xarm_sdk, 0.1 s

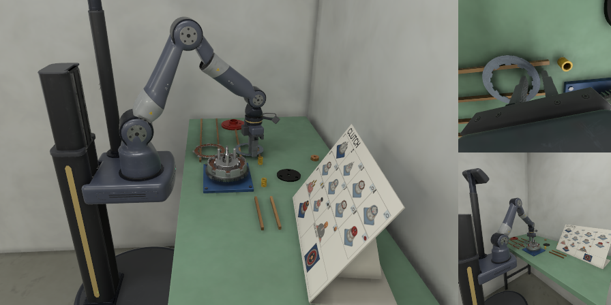R 485 88 25, -1 -1 -100, 19 -98 1, 31. Base. Camera 323 -1191 653, 5 90 -44, 100 -5 0
arm.set_servo_cartesian([485.0, 88.2, 25.4, 179.6, 0.7, 11.1])
arm.set_gripper_position(242)
base.move(0.0, 0.0, 0.0)

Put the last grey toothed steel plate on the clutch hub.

arm.set_servo_cartesian([484.9, 88.2, 22.5, 179.6, 0.7, 11.0])
base.move(0.0, -0.1, 0.0)
